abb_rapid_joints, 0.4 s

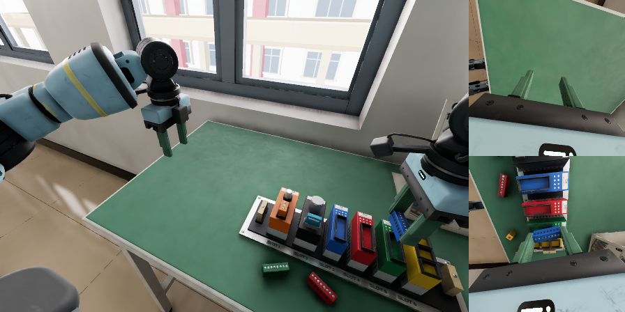R joints 129 32 -84 95 -83 98 -34, 533 -143 136, -1 1 -100, 99 14 0, 51. L joints 124 55 -76 91 91 -106 -55, 550 359 147, 1 0 -100, 100 -1 1, 53. Torso joints 325. Base. Camera 219 37 440, 73 34 -60, 42 -91 0
T_ROB_R: MoveAbsJ [129.1,32.0,-84.4,95.0,-83.1,98.3,-34.1], vmax, fine, tool0;
T_ROB_R: g_MoveTo 50.8;
T_ROB_L: MoveAbsJ [124.3,55.0,-75.7,90.7,90.9,-105.5,-54.6], vmax, fine, tool0;
T_ROB_L: g_MoveTo 52.9;
Set_torso [325.0];
Set_base [0.0,0.0,0.0];

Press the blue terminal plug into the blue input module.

T_ROB_R: MoveAbsJ [130.6,21.6,-85.7,92.1,-81.8,96.4,-18.5], vmax, fine, tool0;
T_ROB_R: g_MoveTo 40.9;
T_ROB_L: MoveAbsJ [124.8,54.9,-75.4,90.7,91.1,-106.0,-54.4], vmax, fine, tool0;
Set_torso [321.0];
